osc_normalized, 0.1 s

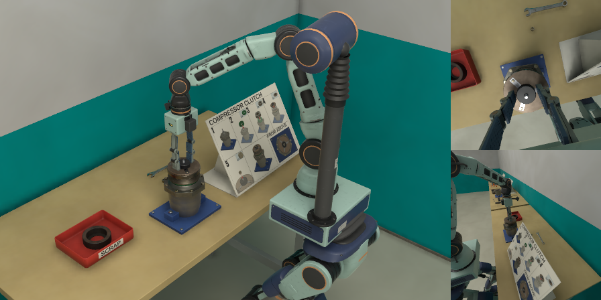R 387 261 214, -1 0 -100, 0 -100 0, 51. Base. Camera -790 1428 1259, 55 -65 -52, -76 -65 1

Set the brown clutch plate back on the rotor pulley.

[0.000, 0.000, 0.000, 0.000, 0.000, 0.000, 0.11, 0.000, 0.000, 0.000]
